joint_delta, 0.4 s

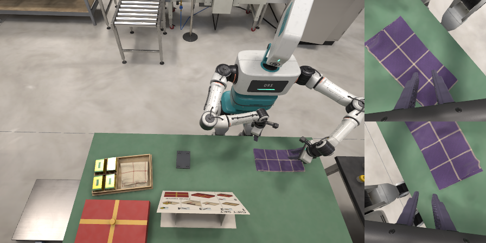R joints 78 21 -93 124 73 -76 49, 295 25 896, 1 25 -97, 81 -57 -14, 33. L joints 94 45 -107 95 -73 82 -77, 419 217 898, -27 -9 -96, -81 56 18, 33. Torso joints 389. Base. Camera 894 -489 2017, -53 1 -84, -1 100 2

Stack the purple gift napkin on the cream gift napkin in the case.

R475414469527325381874515 L440323558314528525220515 B500500500
